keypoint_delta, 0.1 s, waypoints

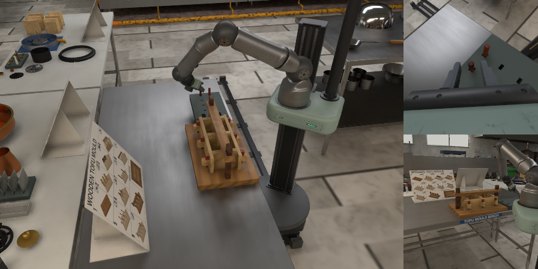R -19 890 1574, 41 71 58, 81 0 -58, 37. Base. Camera 969, 0 61 79, 100 1 0

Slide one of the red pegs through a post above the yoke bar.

R501508500498501500499502501 B500500500
